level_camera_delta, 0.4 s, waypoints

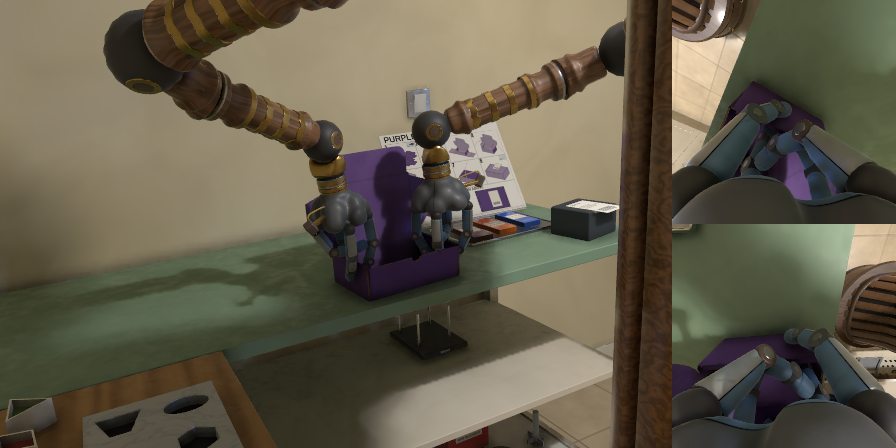R 217 408 1216, 9 100 3, -37 6 -93, 0, tips 0 36 118, 12 2 179, -4 23 176, -31 -1 181. L 0 399 1127, 13 99 7, -96 15 -26, 0, tips 0 -35 122, 8 10 178, 0 -22 182, -34 -14 183. Base. Camera 1299, -2 25 97, 100 9 0

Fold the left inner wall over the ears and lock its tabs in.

R502502502501500499500t500499504i496500499m507505503r504489498 L498500501504499491500t500500499i488487494m500513494r509517498 B500500500
